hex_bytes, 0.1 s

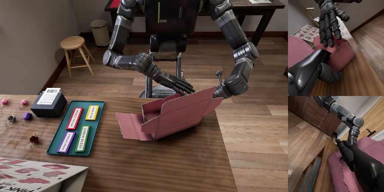R 116 599 570, 20 98 -5, 95 -21 -24, 29, tips 55 104 74, 27 143 97, 4 154 102, -17 145 97, -40 121 88. L 215 645 486, -21 98 -2, 97 21 9, 29, tips 15 -25 125, 21 -69 125, 4 -69 126, -12 -69 121, -28 -71 109. Base. Camera 1454, -3 74 67, 100 4 0

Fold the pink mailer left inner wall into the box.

793757760801820776B1080080080080080080080080080080080080080080080081A7E68028027D873DB40800800800800800800800800800800800800800800800800800800
